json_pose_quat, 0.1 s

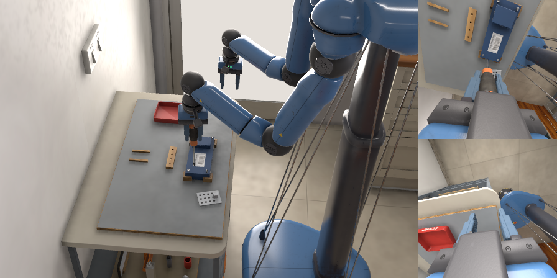R 310 -453 101, 0 0 -100, -100 9 0, 50. L 442 -6 215, 0 0 -100, -100 -2 0, 33. Base. Camera 376 1392 1468, 1 -74 -67, -100 -1 0
{"right": {"position": [0.310, -0.453, 0.101], "rotation": [0.001, -0.675, 0.738, 0.001], "gripper": 0.050}, "left": {"position": [0.442, -0.006, 0.215], "rotation": [0.002, 0.716, -0.698, 0.000], "gripper": 0.033}, "base": [0.000, 0.000, 0.000]}

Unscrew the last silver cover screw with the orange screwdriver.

{"left": {"position": [0.449, -0.006, 0.216], "rotation": [0.000, 0.543, -0.839, 0.001], "gripper": 0.000}}
